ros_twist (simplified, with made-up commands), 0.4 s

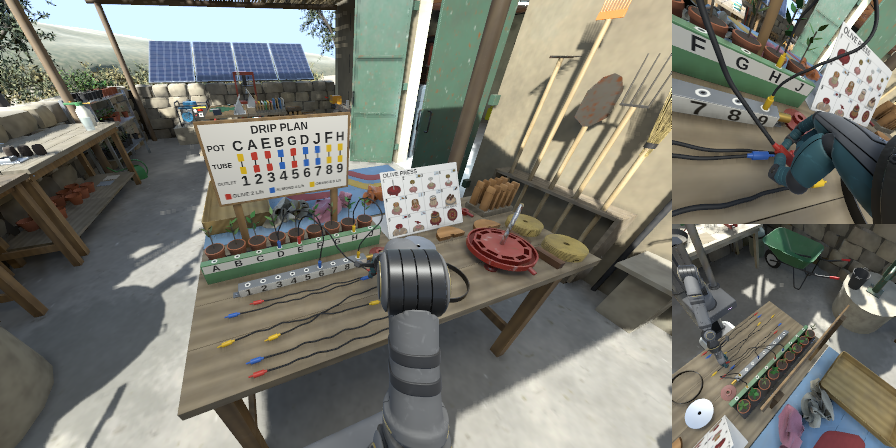R 543 -189 895, 19 17 -97, 81 -58 6, 1, tips 15 29 89, 15 48 91, 5 36 54. Base. Head -20 34. Camera 23 128 1512, 78 -28 -57, -34 -94 0

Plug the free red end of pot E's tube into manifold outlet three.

twist: {linear: {x: 0.028, y: 0.208, z: 0.059}, angular: {x: 0.27, y: -0.38, z: -0.52}}
gripper: {position: 0.000}
thumb: {thumb_x: 0.000, thumb_y: 0.000, thumb_z: 0.000}
index: {index_x: 0.000, index_y: -0.003, index_z: -0.003}
middle: {middle_x: 0.000, middle_y: 0.001, middle_z: -0.003}
cmd_vel: {linear: {x: 0.000, y: 0.000}, angular: {z: 0.000}}
head: {pan: 0.00, tilt: 0.00}
